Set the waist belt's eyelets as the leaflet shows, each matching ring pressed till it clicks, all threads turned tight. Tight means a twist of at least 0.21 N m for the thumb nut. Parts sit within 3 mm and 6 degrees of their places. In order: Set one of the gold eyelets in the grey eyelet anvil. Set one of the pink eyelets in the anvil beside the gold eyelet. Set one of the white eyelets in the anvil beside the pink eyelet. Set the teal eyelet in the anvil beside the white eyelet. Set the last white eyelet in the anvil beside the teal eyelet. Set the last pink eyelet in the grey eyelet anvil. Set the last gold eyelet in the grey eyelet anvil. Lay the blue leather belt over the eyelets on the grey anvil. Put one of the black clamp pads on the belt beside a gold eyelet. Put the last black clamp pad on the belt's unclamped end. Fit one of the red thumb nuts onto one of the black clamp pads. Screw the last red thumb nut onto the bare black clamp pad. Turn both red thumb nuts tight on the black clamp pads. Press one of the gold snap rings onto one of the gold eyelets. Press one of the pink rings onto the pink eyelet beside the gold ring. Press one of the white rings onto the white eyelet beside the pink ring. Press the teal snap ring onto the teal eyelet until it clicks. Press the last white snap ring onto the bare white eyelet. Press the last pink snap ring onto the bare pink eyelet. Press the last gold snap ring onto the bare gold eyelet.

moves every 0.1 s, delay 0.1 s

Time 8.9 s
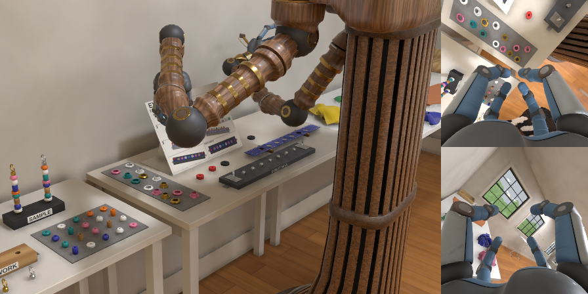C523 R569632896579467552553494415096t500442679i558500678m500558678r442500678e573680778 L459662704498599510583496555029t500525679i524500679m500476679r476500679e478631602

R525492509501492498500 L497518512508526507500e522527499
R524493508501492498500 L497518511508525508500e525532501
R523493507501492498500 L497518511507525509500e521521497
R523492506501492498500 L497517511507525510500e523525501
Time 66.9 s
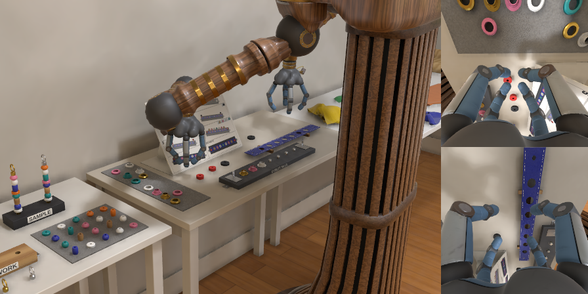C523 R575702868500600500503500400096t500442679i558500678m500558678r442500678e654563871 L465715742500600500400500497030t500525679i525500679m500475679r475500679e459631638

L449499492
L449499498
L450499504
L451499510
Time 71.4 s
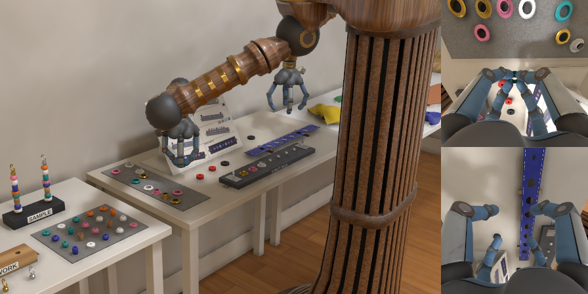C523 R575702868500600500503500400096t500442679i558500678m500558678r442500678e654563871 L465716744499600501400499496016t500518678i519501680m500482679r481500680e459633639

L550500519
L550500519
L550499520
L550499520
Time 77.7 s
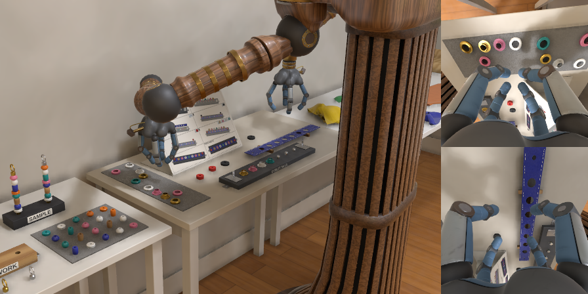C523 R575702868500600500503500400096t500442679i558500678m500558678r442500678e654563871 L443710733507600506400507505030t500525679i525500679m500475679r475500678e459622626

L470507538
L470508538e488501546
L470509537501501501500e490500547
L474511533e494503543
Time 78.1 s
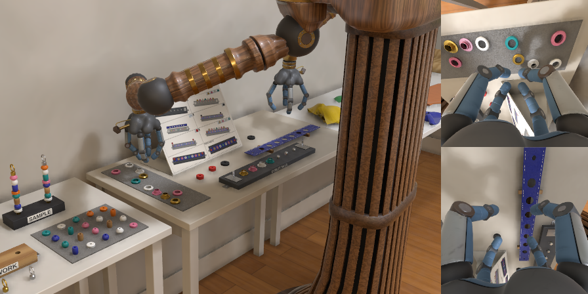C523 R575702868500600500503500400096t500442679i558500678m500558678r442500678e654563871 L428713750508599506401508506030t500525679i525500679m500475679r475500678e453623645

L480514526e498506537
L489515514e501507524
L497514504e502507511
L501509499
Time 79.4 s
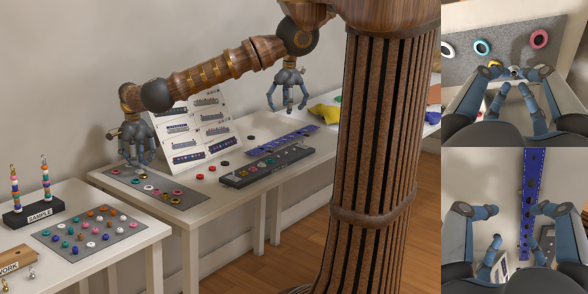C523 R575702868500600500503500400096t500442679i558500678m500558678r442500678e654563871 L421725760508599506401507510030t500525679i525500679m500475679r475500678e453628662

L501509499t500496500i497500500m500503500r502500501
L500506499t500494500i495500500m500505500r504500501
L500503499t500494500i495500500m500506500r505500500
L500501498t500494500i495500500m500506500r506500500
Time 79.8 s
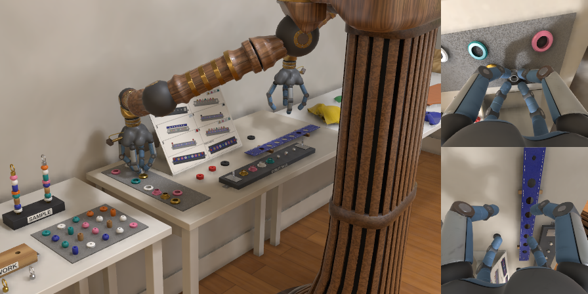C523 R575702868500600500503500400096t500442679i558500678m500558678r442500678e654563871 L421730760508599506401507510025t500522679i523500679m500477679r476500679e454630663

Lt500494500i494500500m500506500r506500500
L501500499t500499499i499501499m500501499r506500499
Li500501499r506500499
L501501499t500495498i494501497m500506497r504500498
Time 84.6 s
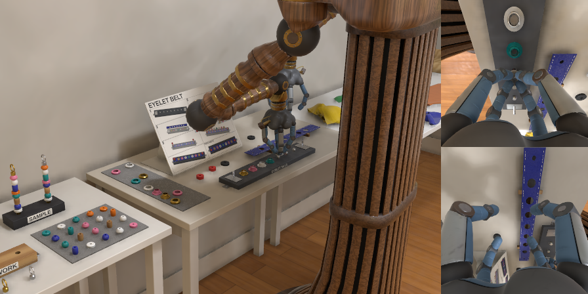C523 R575702868500600500503500400096t500442679i558500678m500558678r442500678e654563871 L559722788507600507400507497014t500516680i517499679m500482680r484500679e484659707

hold
hold
L499500498
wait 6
L500502498
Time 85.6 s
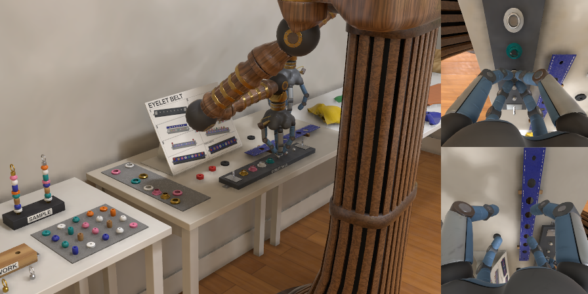C523 R575702868500600500503500400096t500442679i558500678m500558678r442500678e654563871 L559722788507600507400507497014t500516680i517499679m500482680r484500679e483659707

L499504497501499500500
L499505498
L500505499
L500505499
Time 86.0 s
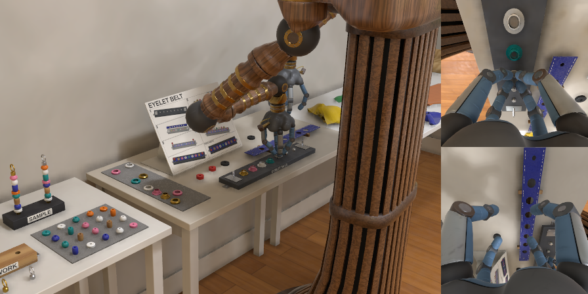C523 R575702868500600500503500400096t500442679i558500678m500558678r442500678e654563871 L559724788507599508400507496014t500516680i517499679m500482680r484500679e483659706

L500505499i492501496r505500498
L501505499i496501498m500503499r503500499
L501506499i494500497m499505498
L500506499r504500498
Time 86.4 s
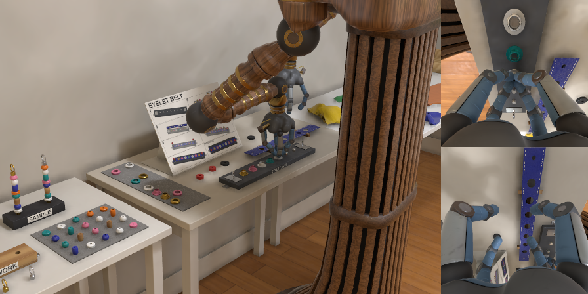C523 R575702868500600500503500400096t500442679i558500678m500558678r442500678e654563871 L559725788507599508400507496004t500512678i513500677m500488677r488500677e484660705

L500507499
hold
hold
L500501500
L500496499
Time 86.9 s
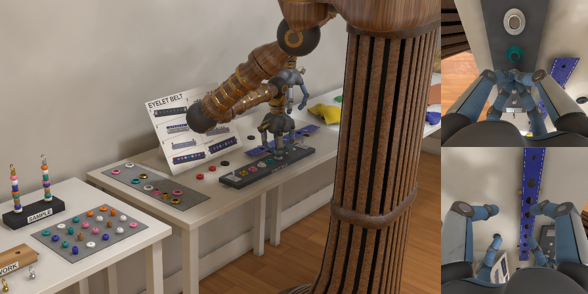C523 R575702868500600500503500400096t500442679i558500678m500558678r442500678e654563871 L559725788507599508400507496004t500512678i513500677m500488677r488500677e484660705

L501492499
L501489499t500498499i497500498m500503498r502500499
Lt500497499i496500498m500504498r503500499
L500497498t500497501i499500502m500502502r501500502
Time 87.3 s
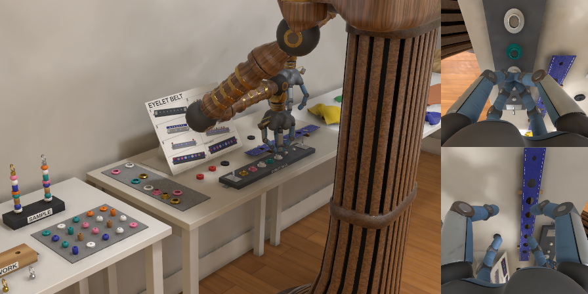C523 R575702868500600500503500400096t500442679i558500678m500558678r442500678e654563871 L559722788507599508400507496004t500512678i512500677m500489677r488500677e483659706

hold
Lt500495500i497500501m500504501r503500501
Lt500494499i494500500m500506499r505500500
Li493500499r506500499
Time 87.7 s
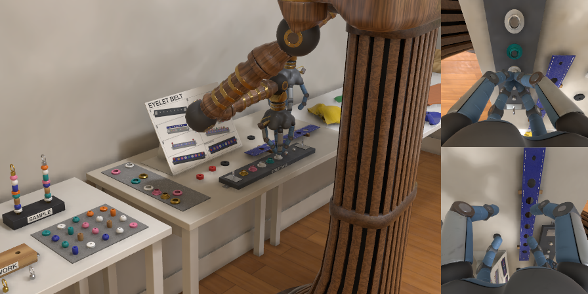C523 R575702868500600500503500400096t500442679i558500678m500558678r442500678e654563871 L559721788507599508400507496003t500511680i513500680m500488681r488500680e483659706

Lt500494497i494500497m500508496r506500497
Lt500492496i491500495m500511495r508500496
hold
Lm500510495
L500497499498500502500t500495497i494500496m500507495r506500496
L501493499496500504500t500504498i503500498m501497497r497500498
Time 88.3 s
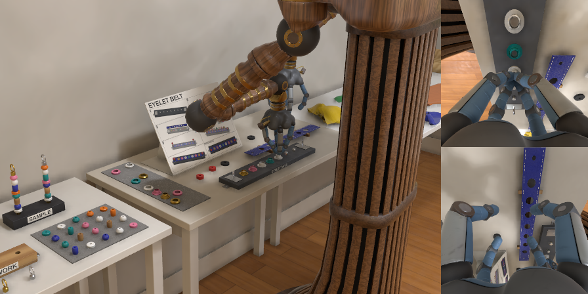C523 R575702868500600500503500400096t500442679i558500678m500558678r442500678e654563871 L559721788507600507400507496001t500510681i512500681m500489681r488500680e483659706

L502491499495501505500t500514500i511500499m501488498r488500499
L502492499495501504500t500514499i513500499m501486499r487500500
L501495499497500502500t500510499m500489500r489500500
L501498498499500501500i505500500r495500500
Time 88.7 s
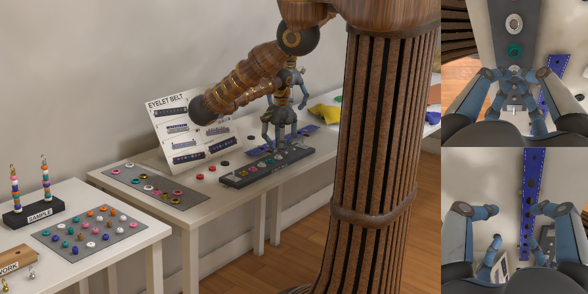C523 R575702868500600500503500400096t500442679i558500678m500558678r442500678e654563871 L559718788501600501400501497025t500523680i522500679m501479679r478500679e485656714

Lm499498500
hold
hold
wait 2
L490494492
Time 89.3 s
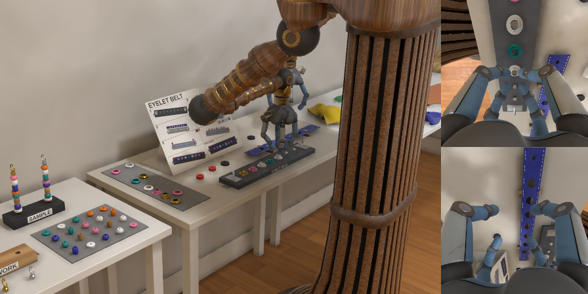C523 R575702868500600500503500400096t500442679i558500678m500558678r442500678e654563871 L559718788500600500400500497030t500525679i525500679m500475679r475500679e485656715

L479490485
L468492478
L461496474
L458498472
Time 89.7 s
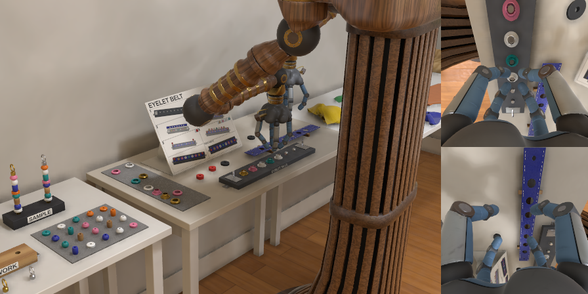C523 R575702868500600500503500400096t500442679i558500678m500558678r442500678e654563871 L550715782500600500400500497030t500525679i525500679m500475679r475500679e479655706

L458499472
L458500472
L458500472
L458500472
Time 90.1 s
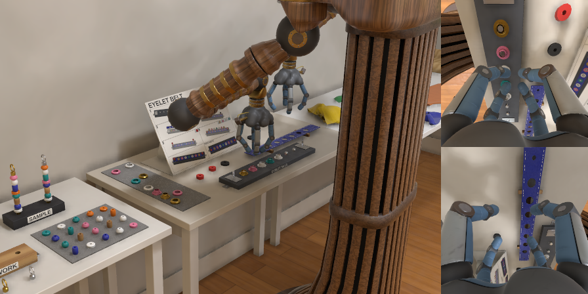C523 R575702868500600500503500400096t500442679i558500678m500558678r442500678e654563871 L531715770500600501400500497030t500525679i525500679m500475679r475500679e469651687

L458499471
L458499471
L458500472
L458500472
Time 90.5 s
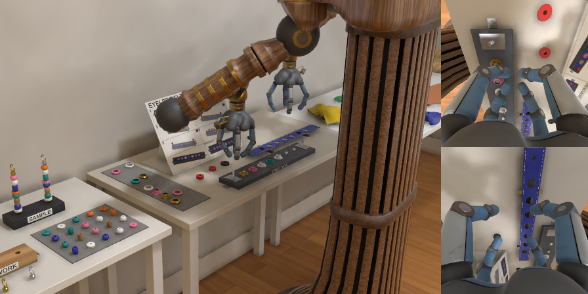C523 R575702868500600500503500400096t500442679i558500678m500558678r442500678e654563871 L512715758500600501400500497030t500525679i525500679m500475679r475500679e462644666

L457499472
L458499472
L458499472
L457499472
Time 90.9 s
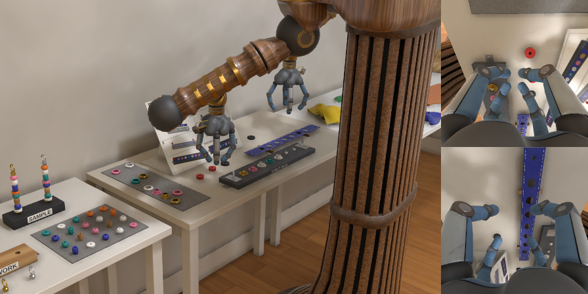C523 R575702868500600500503500400096t500442679i558500678m500558678r442500678e654563871 L493715746500600500400500497030t500525679i525500679m500475679r475500679e459637648

L458500472
L458500472
L458499471
L458499472
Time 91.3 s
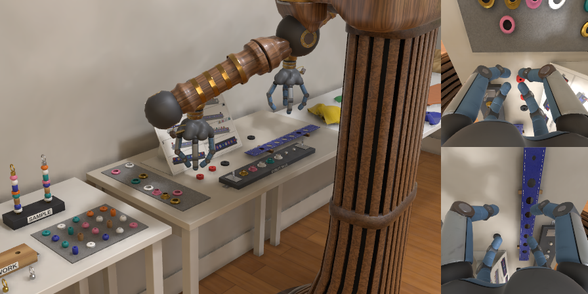C523 R575702868500600500503500400096t500442679i558500678m500558678r442500678e654563871 L474715734500600500400500497030t500525679i525500679m500475679r475500679e460629632

L458500472
L458500472
L459502473
L464507476
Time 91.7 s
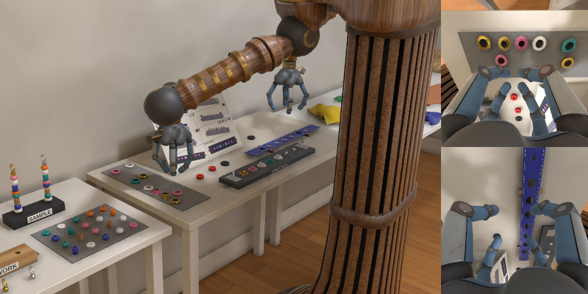C523 R575702868500600500503500400096t500442679i558500678m500558678r442500678e654563871 L455715722500600500400500497030t500525679i525500679m500475679r475500679e462622620

L472511481
L484514489
L495514496
L501508499
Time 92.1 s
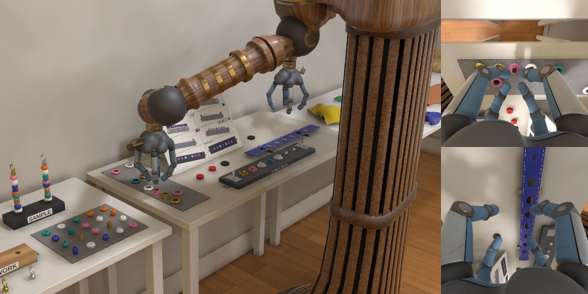C523 R575702868500600500503500400096t500442679i558500678m500558678r442500678e654563871 L442720714501600500400501497030t500525679i525500679m500475679r475500679e464621616

hold
hold
hold
hold
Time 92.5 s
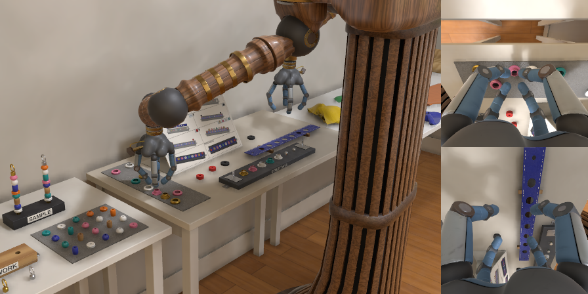C523 R575702868500600500503500400096t500442679i558500678m500558678r442500678e654563871 L442722714500600500400500497030t500525679i525500679m500475679r475500679e464622616

hold
hold
L501500500
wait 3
L501505500
L502510500
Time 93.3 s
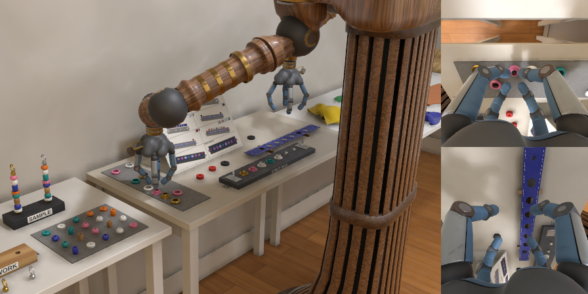C523 R575702868500600500503500400096t500442679i558500678m500558678r442500678e654563871 L442722714500600500400500497030t500525679i525500679m500475679r475500679e464622616

L502513500
L501514500
L500512500
L500508499t500498500i497500500m500502500r503500500
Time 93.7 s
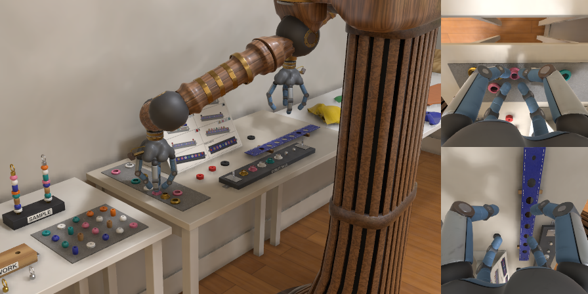C523 R575702868500600500503500400096t500442679i558500678m500558678r442500678e654563871 L443728714500600500400500497030t500525679i525500679m500475679r475500679e464625617

L501505499t500496500i495500500m500505500r505500500
L501504499t500496500
Lt500496500i495500500m500505500r505500500
Lt500496500i495500500m500505500r505500500
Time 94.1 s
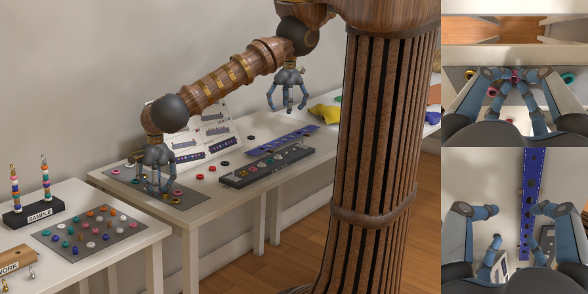C523 R575702868500600500503500400096t500442679i558500678m500558678r442500678e654563871 L442731714500600500400500497023t500522679i521500679m500479679r479500679e465627618

Lt500496500i495500500m500505500r505500500
Lt500501500i499500500m500505500r501500500
Lt500498498i495500497m500504497r505500497
Lt500494497i490500495m500508495r509500495
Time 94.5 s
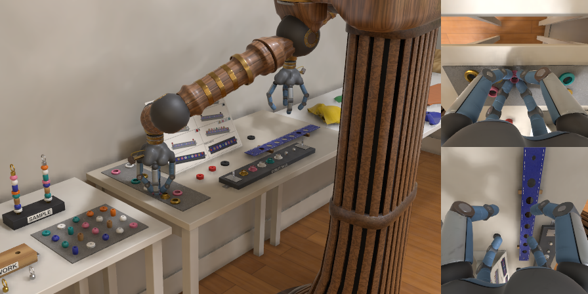C523 R575702868500600500503500400096t500442679i558500678m500558678r442500678e654563871 L443730714500600500400500497018t500520679i519500680m500482680r481500680e465627618

L500500499
L500493499t500495498
L501485499
L504476501
L509472505
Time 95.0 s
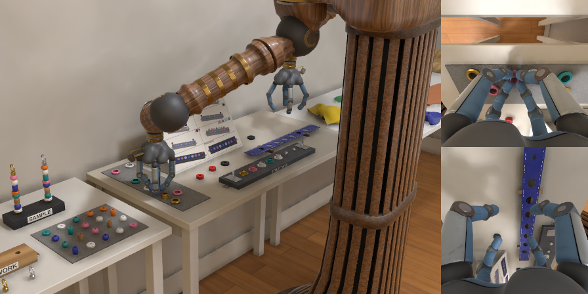C523 R575702868500600500503500400096t500442679i558500678m500558678r442500678e654563871 L442728714500600500400500497015t500518678i519500680m500483679r482499679e465625617

L520476513e492491508
L532482520
L538490525
L541496527
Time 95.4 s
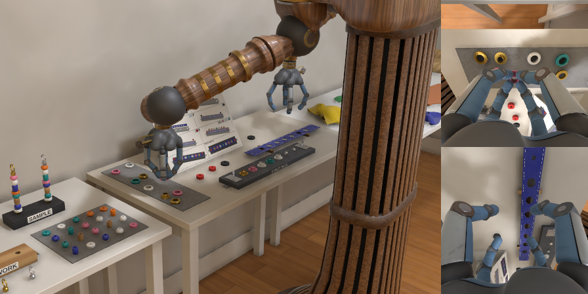C523 R575702868500600500503500400096t500442679i558500678m500558678r442500678e654563871 L451717720500600500400500497015t500518678i519500680m500483679r482499679e462622619

L543499528
L544500528
L544500528
L543500528
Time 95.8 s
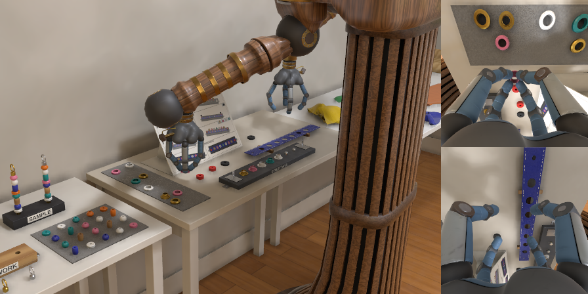C523 R575702868500600500503500400096t500442679i558500678m500558678r442500678e654563871 L470716733500600500400500497015t500518678i519500680m501483679r482499679e460628630

L543499527
L543499527
L543500527
L542500527m499506497r509501496
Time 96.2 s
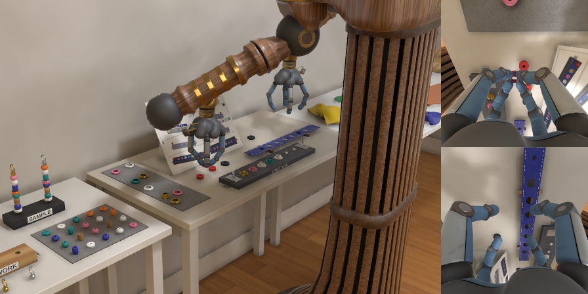C523 R575702868500600500503500400096t500442679i558500678m500558678r442500678e654563871 L489716745500600500400500497015t500518678i519500680m501483679r482499679e459635646

L543499528
L543499528
L542500527
L542500527
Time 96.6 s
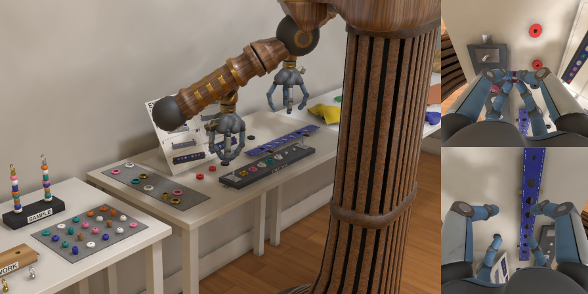C523 R575702868500600500503500400096t500442679i558500678m500558678r442500678e654563871 L508716758500600500400500497015t500518678i519500680m500483679r482500680e461643666

L543500526
L543499527
L543499527
L543499527
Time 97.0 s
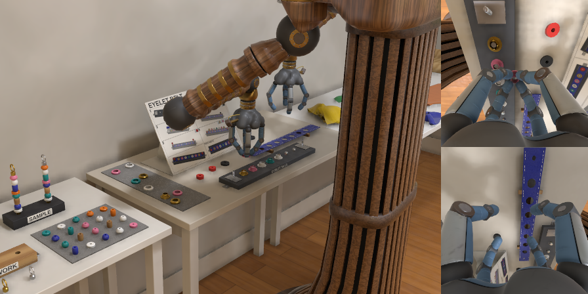C523 R575702868500600500503500400096t500442679i558500678m500558678r442500678e654563871 L527716771500600499400500497015t500518678i519500680m500483679r482500680e468650686

L542500527
L543500527501500499500
L542499526
L541499526
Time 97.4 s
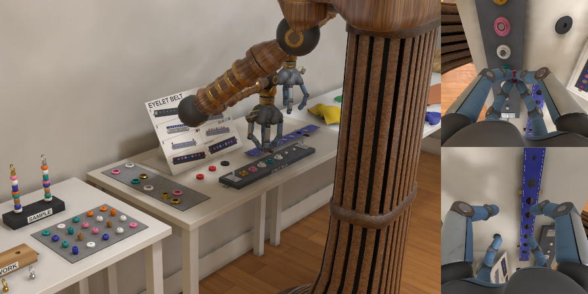C523 R575702868500600500503500400096t500442679i558500678m500558678r442500678e654563871 L547716784500600499400500497015t500518678i519500680m500483679r482500680e478654706

L538501524
L533503520e522499531
L525505516
L518508512
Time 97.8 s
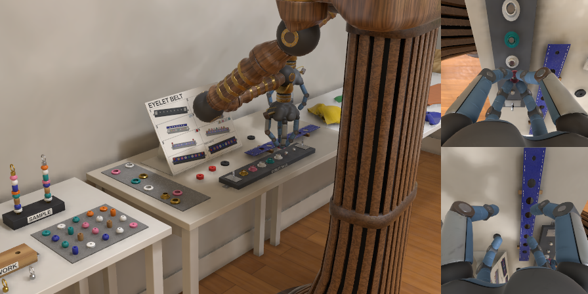C523 R575702868500600500503500400096t500442679i558500678m500558678r442500678e654563871 L564717795500600499400500497015t500518678i519500680m500483679r482500680e490655722

L509510505501500500500i490501495m498506497r509501495
L502509500
hold
L500501498
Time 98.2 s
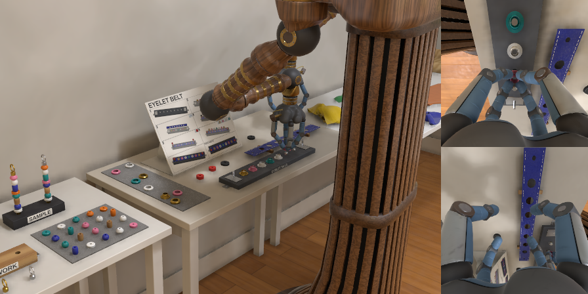C523 R575702868500600500503500400096t500442679i558500678m500558678r442500678e654563871 L569721798500600499400500497015t500518679i519500680m500483679r482500680e494656726

hold
hold
L500499499
hold
hold
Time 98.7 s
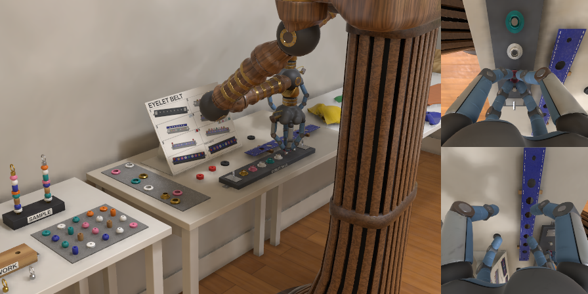C523 R575702868500600500503500400096t500442679i558500678m500558678r442500678e654563871 L569722798500600500400500497015t500518678i519501680m500483679r482500680e494656725

hold
hold
hold
L500499498
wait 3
Li490499495m498505498r509502495
hold
hold
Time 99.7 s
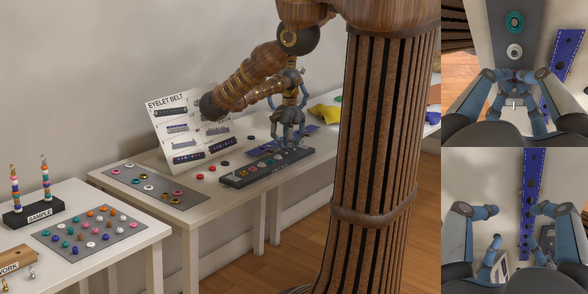C523 R575702868500600500503500400096t500442679i558500678m500558678r442500678e654563871 L568722798500600500400500497015t500518678i519501680m500483679r482500680e494656725

L500503498
L499506498
L500507498
L500506498m499505497r510500495
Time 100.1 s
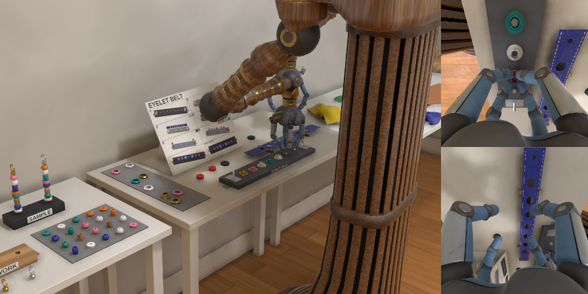C523 R575702868500600500503500400096t500442679i558500678m500558678r442500678e654563871 L568723798500600500400500497015t500518678i519500680m500483679r482501680e494657725

L500506499
L500505499
L500504499
L500503499
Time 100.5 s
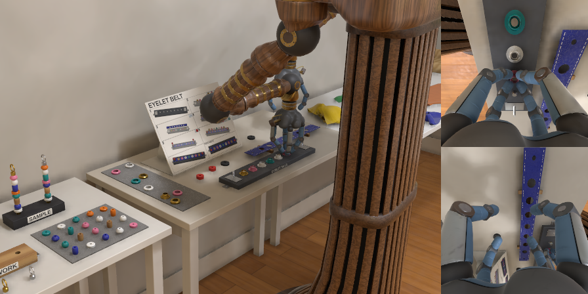C523 R575702868500600500503500400096t500442679i558500678m500558678r442500678e654563871 L568726798500600500400500497015t500518678i519500680m500483679r482501679e495658724

hold
Lt500495497i490501494r509499495
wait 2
Lt500498499i495500498m499502500r505499498
L500501498t500500501i499500500m499500500r500500501
Lt500501500i501500500m500499500r499500500
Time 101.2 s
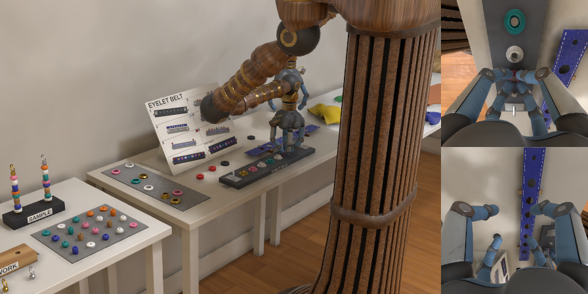C523 R575702868500600500503500400096t500442679i558500678m500558678r442500678e654563871 L568727798500600500400500496015t500518678i519500680m500484678r482501679e495658724

L500499498t500501500i502500500m500498500r498500500
L499486497t500502499i503500500m500497500r497500499
L495472495t500503500i503500500m500497500r496500500
L482472485t500504500i505500500m500495500r494500500
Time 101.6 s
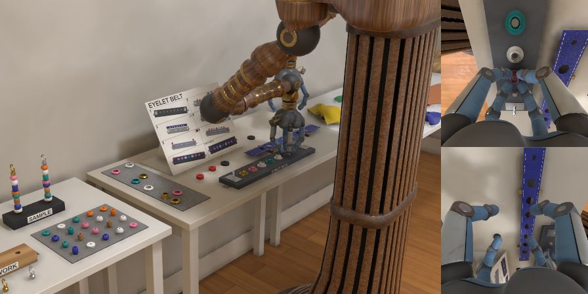C523 R575702868500600500503500400096t500442679i558500678m500558678r442500678e654563871 L568724798500600500400500497019t500520679i521501680m500482678r480501679e494657724

L469479474500501500500m500495500e473493476
L461488468t500502500m500496501r498499500e469494466
L458496466499501500500i501499499e471495461
L459499466499501500500e473495459
